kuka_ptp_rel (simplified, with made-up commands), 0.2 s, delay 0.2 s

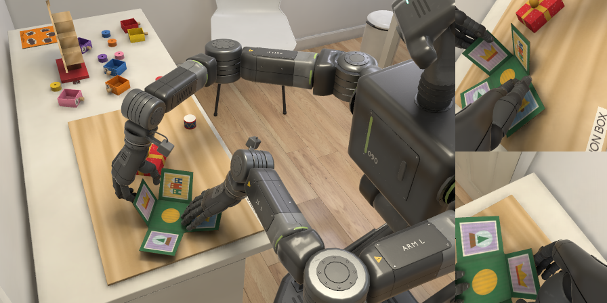R joints 92 42 -79 81 78 -82 24, 577 -237 887, -32 -9 -94, 91 24 -34, 45, tips 15 17 124, 21 77 125, 4 77 125, -12 77 122, -28 79 110. L joints 92 4 -93 97 65 -74 63, 409 -128 826, -22 11 -97, -81 54 24, 29, tips 55 -104 74, 27 -143 97, 4 -153 102, -17 -145 97, -39 -121 88. Torso joints 214. Base. Camera 656 468 1664, -28 -67 -69, -93 37 1

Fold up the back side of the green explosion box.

R: PTP_REL {A1 -0.31, A2 1.07, A3 -0.50, A4 4.53, A5 -0.45, A6 -0.04, A7 3.54}
R: GRIP(44.3)
R: SET_index({index_x 1.0, index_y -0.1, index_z 1.0})
L: PTP_REL {A1 -0.03, A2 -0.03, A3 -0.01, A4 -0.09, A5 0.01, A6 0.03, A7 -0.06}
L: GRIP(27.5)
